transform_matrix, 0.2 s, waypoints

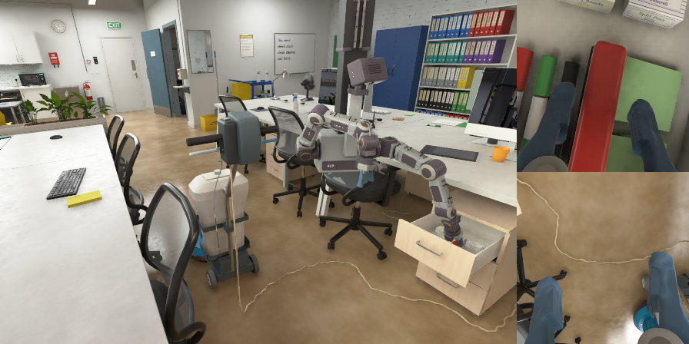R 368 -6 887, 0 4 -100, 63 -78 -3, 72. L 283 523 497, -25 46 -85, 87 49 1, 45. Base. Camera 1488 -456 1407, -93 -1 -38, 0 100 -3
right matrix: 0.779 0.628 0.005 0.368 0.627 -0.778 0.041 -0.006 0.030 -0.029 -0.999 0.887; gripper: 0.072
left matrix: -0.425 0.871 -0.247 0.283 0.742 0.491 0.456 0.523 0.519 0.010 -0.855 0.497; gripper: 0.045
base: 0.000 0.000 0.000

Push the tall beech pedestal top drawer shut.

right matrix: 0.779 0.627 0.005 0.368 0.627 -0.778 0.041 -0.006 0.030 -0.029 -0.999 0.887
left matrix: -0.423 0.870 -0.254 0.291 0.748 0.493 0.444 0.508 0.512 -0.003 -0.859 0.550; gripper: 0.008
